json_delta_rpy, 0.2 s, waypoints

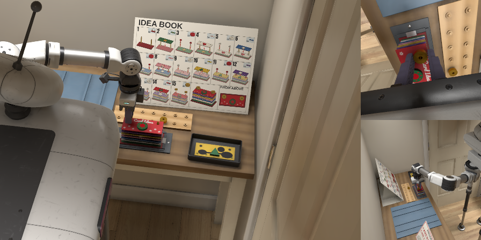R 660 -174 90, 0 0 -100, 100 -2 0, 26. Base. Camera -738 -356 1434, 72 1 -69, 8 -99 7

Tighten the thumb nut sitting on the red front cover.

{"arm": {"position": {"x": 0.0, "y": 0.2, "z": -0.2}, "grip": 0.09}, "base": {"forward": 0.0, "left": 0.1, "turn_left": 0.0}}
